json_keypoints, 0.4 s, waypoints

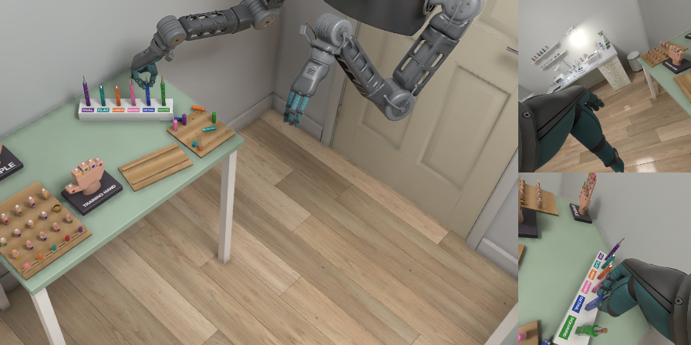R 413 -564 891, -4 10 -99, 51 -85 -11, 5, tips 15 37 124, 24 57 125, 6 58 125, -10 40 59. L 460 -2 1138, 0 0 -100, -100 0 0, 96, tips 15 12 123, 21 -106 124, 4 -106 125, -13 -107 122. Base. Camera 1612 474 2301, -58 -29 -76, -52 85 7
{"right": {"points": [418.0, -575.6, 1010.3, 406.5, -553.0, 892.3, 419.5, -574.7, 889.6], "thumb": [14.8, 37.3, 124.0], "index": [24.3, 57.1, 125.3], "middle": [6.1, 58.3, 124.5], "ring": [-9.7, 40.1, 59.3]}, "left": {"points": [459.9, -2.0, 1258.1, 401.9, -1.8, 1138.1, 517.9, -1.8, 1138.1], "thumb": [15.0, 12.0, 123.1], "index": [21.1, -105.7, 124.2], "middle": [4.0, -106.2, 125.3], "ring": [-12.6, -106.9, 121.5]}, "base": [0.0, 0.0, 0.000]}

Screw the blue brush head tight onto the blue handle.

{"right": {"points": [407.2, -577.1, 1010.3, 415.4, -555.9, 892.1, 409.3, -574.8, 889.9], "thumb": [16.1, 47.6, 120.6], "index": [22.9, 51.4, 123.4], "middle": [5.6, 53.0, 122.2], "ring": [-9.8, 41.1, 57.3]}, "left": {"points": [459.8, -3.0, 1257.4, 401.7, -2.9, 1137.4, 517.7, -2.9, 1137.3]}, "base": [0.0, 0.5, 0.000]}
